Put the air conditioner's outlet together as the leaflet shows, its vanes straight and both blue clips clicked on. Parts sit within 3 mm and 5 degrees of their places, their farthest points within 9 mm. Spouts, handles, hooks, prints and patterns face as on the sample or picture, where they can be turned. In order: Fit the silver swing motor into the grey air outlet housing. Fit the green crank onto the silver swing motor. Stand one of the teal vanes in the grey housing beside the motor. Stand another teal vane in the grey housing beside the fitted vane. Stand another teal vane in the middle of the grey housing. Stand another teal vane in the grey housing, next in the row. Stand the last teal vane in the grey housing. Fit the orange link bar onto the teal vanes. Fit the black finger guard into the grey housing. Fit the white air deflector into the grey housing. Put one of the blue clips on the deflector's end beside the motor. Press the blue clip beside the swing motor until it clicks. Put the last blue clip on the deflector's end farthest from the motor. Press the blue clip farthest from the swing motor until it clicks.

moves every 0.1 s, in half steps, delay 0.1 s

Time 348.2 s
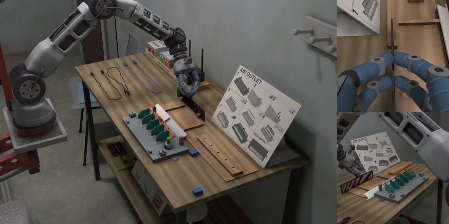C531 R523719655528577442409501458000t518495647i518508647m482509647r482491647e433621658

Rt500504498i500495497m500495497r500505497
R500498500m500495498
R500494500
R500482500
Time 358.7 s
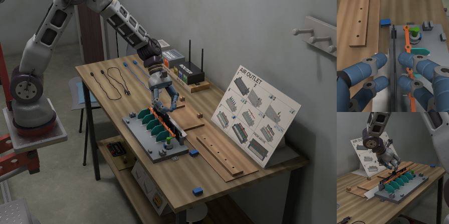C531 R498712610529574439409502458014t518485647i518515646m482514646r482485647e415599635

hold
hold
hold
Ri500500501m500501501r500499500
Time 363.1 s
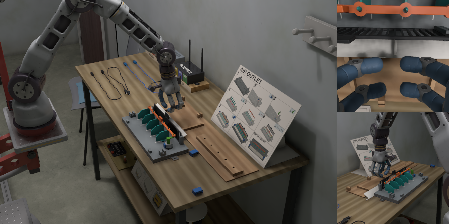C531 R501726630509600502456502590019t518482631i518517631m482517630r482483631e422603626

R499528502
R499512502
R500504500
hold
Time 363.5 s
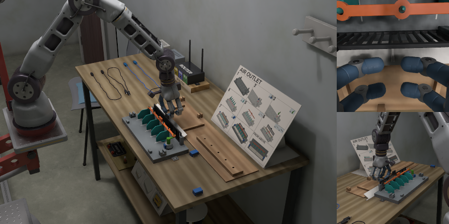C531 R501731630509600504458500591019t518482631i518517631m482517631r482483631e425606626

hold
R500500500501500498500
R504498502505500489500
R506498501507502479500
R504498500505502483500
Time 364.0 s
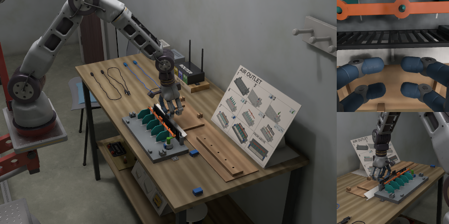C531 R502731630512599505458500591019t518482631i518517631m482517631r482483631e425605625

hold
hold
hold
R501508503
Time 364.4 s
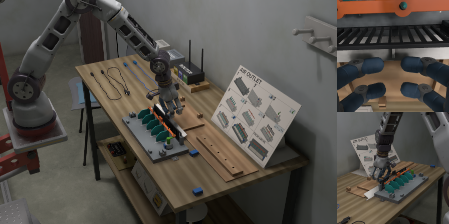C531 R502731630519598508459501591019t518482631i518517631m482517631r482483631e423604625

R503518503
R503530503
R501534503
R499528502
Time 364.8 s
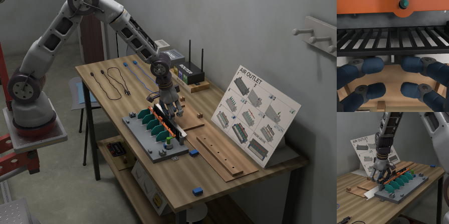C531 R503735631519598508459501591019t518482631i518517631m482517631r482483631e425605625

R500518500
hold
hold
Rt500502501i500499501m500498500r500502500
Rt500505501i500496501m500495500r500505500
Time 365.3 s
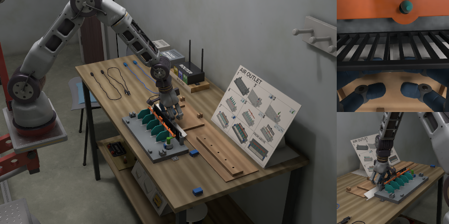C531 R503738631519598508459501591018t518483630i518517630m482517631r482483631e427607625

hold
Ri500496501m500495500r500505500
Rt500502501i500496501m500495500r500505500
Rt500502501i500496501m500495500r500505500
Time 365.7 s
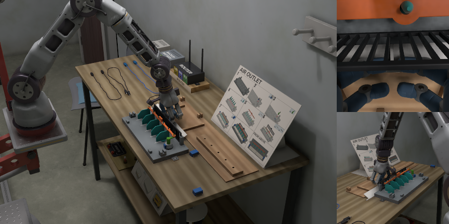C531 R503738631519598508459501591008t518488630i518513630m482512631r482488631e427607625

Rt500503501i500496501m500495500r500505500
Rt500503501i500496501m500495500r500505500
Rt500503501i500496501m500496500r500505500
Rt500501499i500497499m500496498r500504498
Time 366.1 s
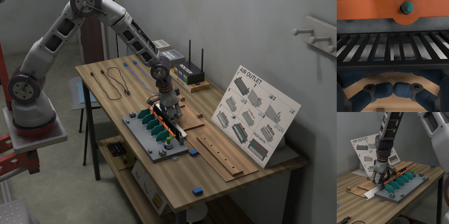C531 R503738631519598508459501591001t518492631i518508631m482507631r482493631e427607625

Rt500507495i500488492m500487491r500513491
Rt500512490i500480484m500480483r500520483
Rt500514490i500478484m500478482r500522482
Rt500515490i500478484m500477482r500523482
hold
R500500500
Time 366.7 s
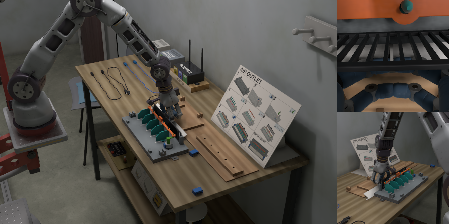C531 R503738631519598508459501591000t518493629i518507629m482505629r482495629e427607625

R500496500
R500486500
R500476500t500511492i500481487m500482488r500518487
R500474500t500507495i500487492m500487493r500513492
R500480500t500505496i500489494m500490494r500511494
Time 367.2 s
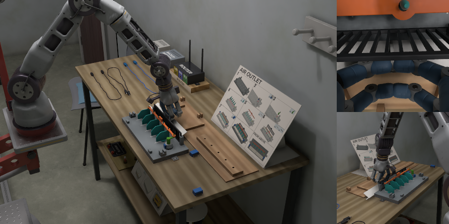C531 R503735631519598508459501591000t518493630i518508630m482505629r482495629e425606625

R502488501t501506496i500488493m500488493r500512493
Rt501508495i500486491m500486491r500514491
Rt500510493i500484489m500484489r500516488
Rt500512492i500481487m500482487r500519486
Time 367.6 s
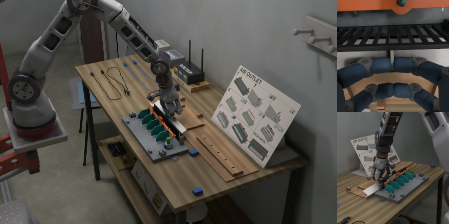C531 R503733631519598508459501591000t519492630i518507630m482505629r482495630e424605625

Rt500513491i500479485m500480485r500521485
R502492501t500514490i500477483m500478483r500522483
R506478502t500515489m500477482r500523482
R509450504499500502500i500477482m500477483
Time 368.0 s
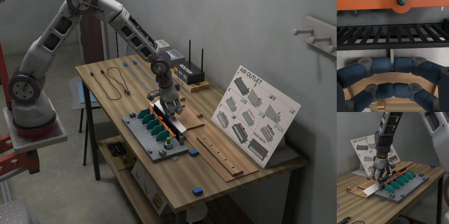C531 R503732631519598508459501591000t519492630i518507630m482505629r482495630e424605625

R514420504499500508500
R510408498495510515500
R502420486494528524500
R491446474496546524500
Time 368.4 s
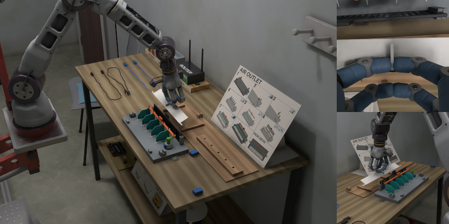C531 R505717631513599505463500593000t519492630i518507630m482505629r482495630e419601625

R488468468498560521500
R482482466499566517500
R480490465503568514500
R475494461503570512500
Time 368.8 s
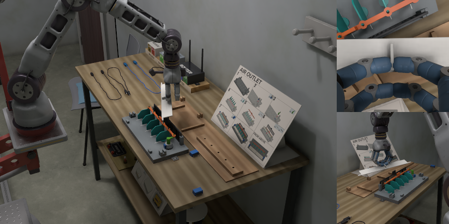C531 R501710625500600502504498600000t519492630i518507630m482505629r482495630e419601624

R473496462504570511500
R470496463504570511500
R470496463507568509500
R468500464507570509500t500514491i500479484m500479485r500521484
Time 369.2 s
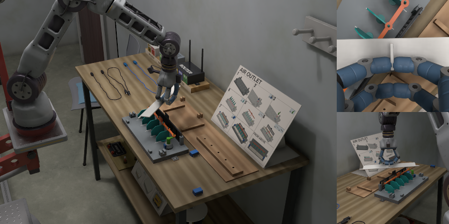C531 R496709617494600507551497586000t519492630i518507630m482505629r482495630e418600620

R466502463508570508500t500511493i500482487m500482488r500518488
R462502466508570506500t500508495i501486491m500487492r500513492
R462500466509568504500t499507496i501488493m500489494r500511493
R461502470509568504500i501487492m500488493r500513493
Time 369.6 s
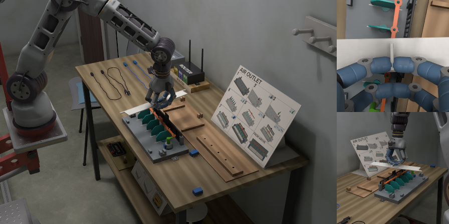C531 R489710610495599516586496552000t519492630i518507630m482505630r482495630e414598615

R461502470509570504500i501488493r500512493
R459502474510570502500t500508495i501487491r500513492
R459504474509568500500t501507496i501488493r500512493
R459504478505568498500t501508495i501486491m500486492r500514491
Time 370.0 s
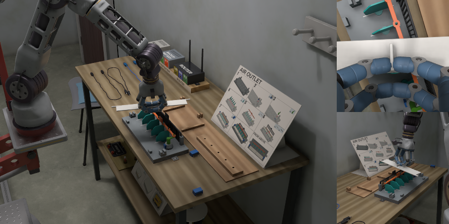C531 R481710604503597523600496505000t518492630i518507630m482505630r482495630e407595611

R459504478503570499500t500510493i501484488m500484489r500516488
R460504483500570500500t500512492i501482487m500482487r500519487
R461506485499570502500t500513491i501480485m500480485r500521485
R465508489499570502500t500514489i501478482m500478483r500522482
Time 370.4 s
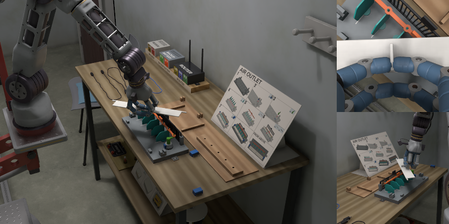C531 R474711600515597521590495458000t518492630i518507630m482505630r482495630e397590610

R467510490500570500500t500515489i501477481m500477482r500523481
R468514493498570499500i501477481
R470520494498570499500i501477481
R478542495500556500500
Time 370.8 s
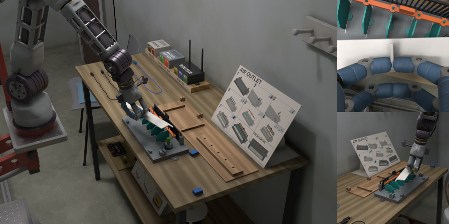C531 R467714598523597511559495420000t519493630i518507630m482505630r482495630e389587613

R487576494500530500500
R495588496t500514490i501478483m500479484r500521483
R499568497t500511492i501481486m500482487r500518487
R500536500500500500500t500513491i501479484m500480485r500520485
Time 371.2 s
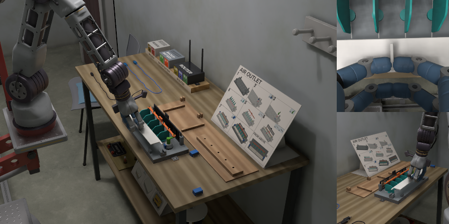C531 R465728597524597507543495410000t519493630i518507630m482505630r482495630e396590611

R502516501t500512492i501480486m500481487r500519486
Rt500508495i501486490m500486491r500514491
Rt500506496i501488492m500489493r500511493
Ri501488492
Ri501488492
hold
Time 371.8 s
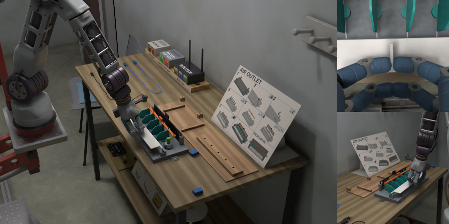C531 R465731597524597507543495410000t519492630i518507630m482505630r482495630e400592609

hold
R500502500
R502504501503500499500
R504508500503500497500
R505510498504502495500
R503512499i501488492r500512493
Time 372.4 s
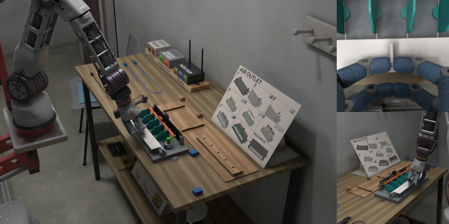C531 R466732597525596508543496410000t519492630i518507630m482505630r482495630e401592609

R501510498503500499500i501488492
R500510500i501488492
R500510500i501488492
R500510500i501488492
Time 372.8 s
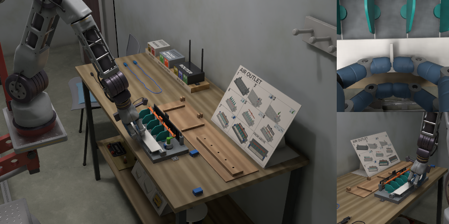C531 R466734596526596510542497409000t519492630i518507630m482505630r482495630e403593607

R500506500i501488492
Ri501488492
Ri501488492
Ri501488492
Ri502488492
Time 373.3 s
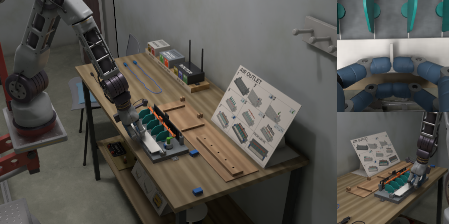C531 R466735597526596509542497409000t519492630i518507630m482505630r482495630e404594607

Ri502488492
Rt500503499i501494497m500494497r500506497
Rt500501500i500499500m500499500r500501500
Rt500499500i500501500m500501500r500499500
R500502500
Rt500499499i500501499m500500499r500500499
Rt500498499m500501499r500499499
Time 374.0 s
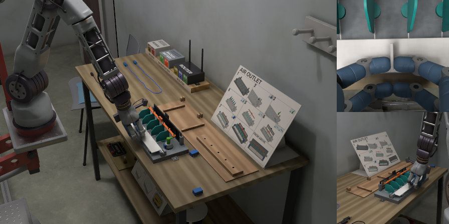C531 R466735597526596510542497409001t519491630i518508631m482507631r482493631e404594607

Rt500494500i500505500m500504499r500496499
Rt500491502i500509501m500508500r500492500
Rt500491501i500509500
Rt500492501i500508500
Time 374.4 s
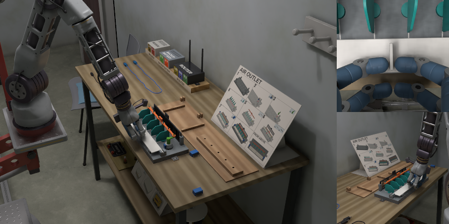C531 R466735597526596510542497409009t519486630i518512630m482510630r482490630e404594607

Rt500494501i500504500
Ri500499501m500501500
Rt500498502
Rt500502502i500499501
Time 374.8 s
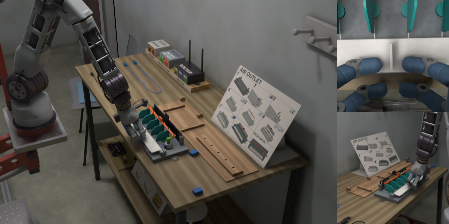C531 R466735596526596510542497409023t519480630i518519630m482515631r482485631e404594607

Rt500502501i500499500m500499500
Rt500505499i500496498m500496498r500504498
Rt500506498i500492496m500492496r500508496
Rt500507497i500491495m500492495r500509495
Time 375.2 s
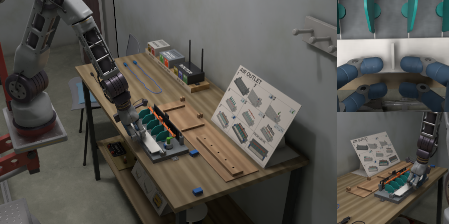C531 R466735597526596510542498409018t519482630i518516630m482514630r482485631e404594607

Rt500500501i500502501m500504501r500497501
R500498500i500505503m500507503
R500494500m500507504
R500486500
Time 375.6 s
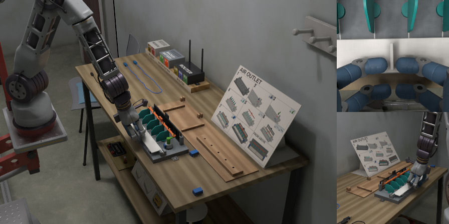C531 R466735597526596510542497409011t519486629i518513629m482512629r482488629e404594607

R500472500
R505456498t500499500i500501500m500501500r500498500
R525434487497496501500t500496500i500505500m500505500r500495500
R548418475493488501500t500492501i500508500m500508500r500492500
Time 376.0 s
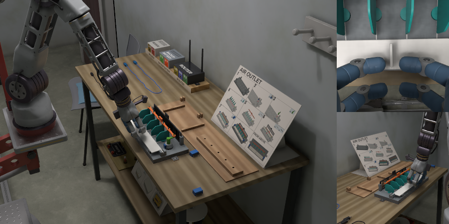C531 R466730597526596510542497409015t519484630i518515630m482515631r482485630e400592609

R565426465484466502500t500490501i500511500m500511500r500489500
R573446462476448505500t500490501i500510500m500510500r500490500
R576468461471438507500t500494501
R573478462471436507500t500497500i500503500m500503500
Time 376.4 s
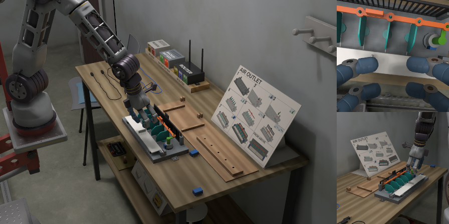C531 R478716591523597505560490421035t519474631i518525630m482525631r482475630e398591610

R572490464471434507500
R570494465470434504500t500500499
R570500465470434504500
R570504465470436504500
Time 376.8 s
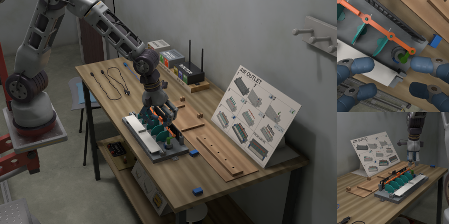C531 R493713583519598494589480459041t519471631i518528630m482528631r482471630e408595609

R570514465471436507500
R570518465471436507500
R571530463470434504500
R572540464471438503500
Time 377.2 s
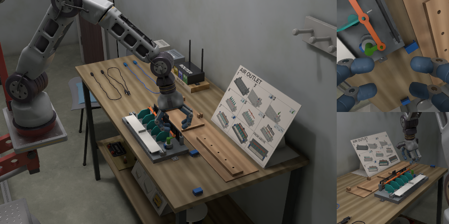C531 R507715576520596483598481507041t519471631i518528630m482528631r482471630e418602607

R570558465477452503500
R562572468486468503500
R543566477493484501500
R523546486
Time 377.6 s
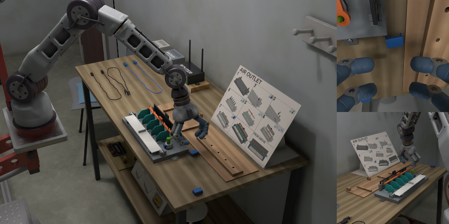C531 R521726569525594475590487543041t519471631i518528630m482528631r482471630e431613604

R509522495
hold
hold
R498508506500496500500
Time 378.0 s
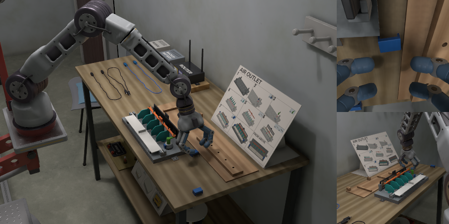C531 R524732567526593475588488545041t519471631i518528630m482528631r482471630e435617603

R497518507500492500500
R496532509501490498500
R497536507503492499500
R498532506
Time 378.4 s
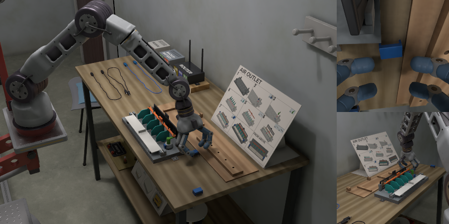C531 R524735568527593476586487549041t519471631i518528630m482528631r482471630e435618603

R499518502
R500508500
hold
hold
